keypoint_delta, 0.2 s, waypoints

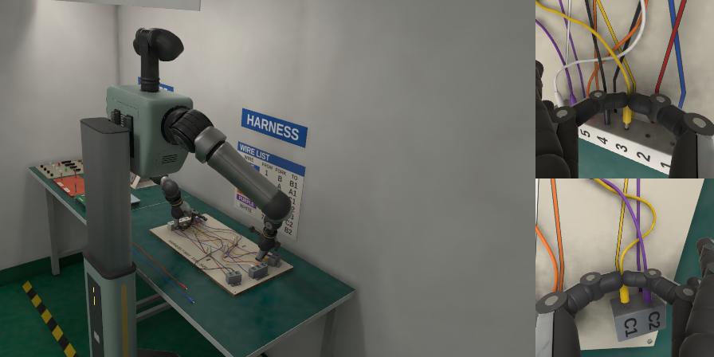R 63 945 1600, -10 93 35, 48 -27 83, 0, tips 0 -10 129, 23 79 145, 0 4 132, -23 78 145. L -298 943 1816, 34 91 23, -71 40 -58, 0, tips 0 12 129, 23 -86 141, 0 -3 131, -23 -86 141. Base. Camera 977, 3 34 94, 100 -9 0

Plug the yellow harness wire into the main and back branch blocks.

R502500498502501500502501500t500519486i500500500m500472474r500501500 L494502508505500493504501494t500483488i500504501m500525479r500502501 B500500500
